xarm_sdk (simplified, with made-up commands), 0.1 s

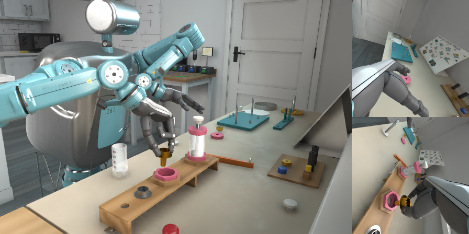R 500 -320 129, 32 -21 -92, 54 84 0, 12, tips 15 28 124, 16 66 126, 6 44 66. L 464 92 134, 84 -32 -43, -25 -94 22, 96, tips 15 12 123, 21 -106 124, 4 -106 125. Base. Camera 741 -943 400, -31 91 -27, 95 32 2
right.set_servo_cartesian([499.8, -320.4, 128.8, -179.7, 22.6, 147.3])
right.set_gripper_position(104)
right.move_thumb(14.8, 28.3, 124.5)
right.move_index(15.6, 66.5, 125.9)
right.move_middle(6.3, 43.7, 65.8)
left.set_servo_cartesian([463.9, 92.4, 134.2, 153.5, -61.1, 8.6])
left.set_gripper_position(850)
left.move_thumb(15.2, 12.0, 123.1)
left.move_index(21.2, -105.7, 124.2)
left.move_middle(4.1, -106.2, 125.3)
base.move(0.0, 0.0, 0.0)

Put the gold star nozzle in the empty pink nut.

right.set_servo_cartesian([502.7, -309.7, 117.8, -179.7, 22.7, 150.0])
right.set_gripper_position(0)
right.move_thumb(15.5, 34.3, 123.3)
right.move_index(16.3, 59.8, 124.5)
right.move_middle(6.3, 43.7, 66.6)
left.set_servo_cartesian([463.6, 92.7, 134.6, 153.5, -61.1, 8.6])
base.move(-0.1, -0.1, 0.0)
